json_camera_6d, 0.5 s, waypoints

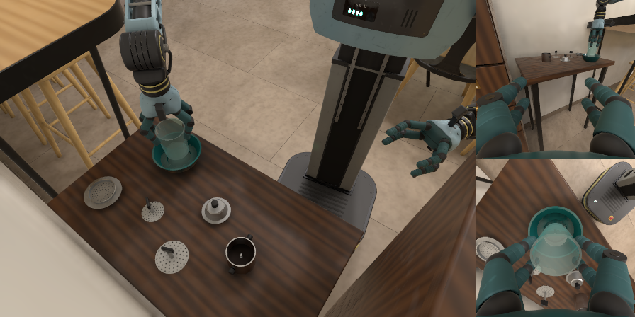R -159 -63 735, 5 60 80, 98 -20 9, 54, tips 19 -35 131, 19 36 131, -19 35 131, -19 -35 131. L 387 -15 724, -92 38 -13, -38 -74 55, 85, tips 19 51 131, 19 -51 131, -19 -51 131, -19 51 131. Base. Camera 654, -5 -60 -80
{"right": {"position": [-0.159, -0.063, 0.735], "rotation": [-0.211, -0.778, 0.592, 0.976, -0.197, 0.089], "gripper": 0.054, "thumb": [0.019, -0.035, 0.131], "index": [0.019, 0.036, 0.131], "middle": [-0.019, 0.035, 0.131], "ring": [-0.019, -0.035, 0.131]}, "left": {"position": [0.387, -0.015, 0.724], "rotation": [-0.110, -0.555, -0.824, -0.384, -0.741, 0.551], "gripper": 0.085, "thumb": [0.019, 0.051, 0.131], "index": [0.019, -0.051, 0.131], "middle": [-0.019, -0.051, 0.131], "ring": [-0.019, 0.051, 0.131]}, "base": [0.000, 0.000, 0.000]}

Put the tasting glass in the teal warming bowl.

{"right": {"position": [-0.158, -0.046, 0.757], "rotation": [-0.210, -0.777, 0.593, 0.977, -0.196, 0.090], "gripper": 0.039, "thumb": [0.019, -0.026, 0.130], "index": [0.019, 0.021, 0.128], "middle": [-0.019, 0.021, 0.129], "ring": [-0.019, -0.021, 0.128]}, "left": {"position": [0.387, -0.015, 0.724], "rotation": [-0.108, -0.555, -0.825, -0.384, -0.742, 0.549], "gripper": 0.086, "thumb": [0.019, 0.051, 0.131], "index": [0.019, -0.051, 0.131], "middle": [-0.019, -0.051, 0.131], "ring": [-0.019, 0.051, 0.131]}, "base": [0.000, 0.000, 0.000]}
